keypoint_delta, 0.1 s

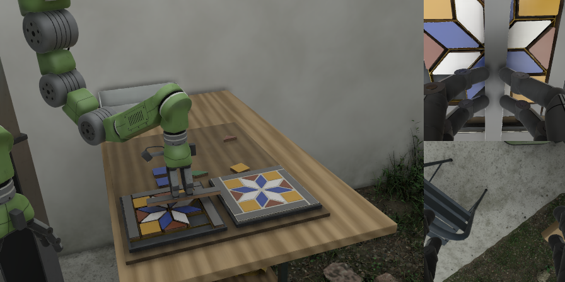R -379 493 569, 0 100 0, 49 0 87, 126, tips 18 -74 147, 18 74 147, -18 74 147, -18 -74 147. L -110 556 915, 0 100 0, -26 0 97, 9, tips 19 12 145, 18 -13 145, -18 -13 145, -18 14 146. Base. Camera 630, -2 41 91, 100 5 0

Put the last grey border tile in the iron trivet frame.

R500500500 L491501448502500490498500508t500493497i500512495m500513494r500486494 B500500500
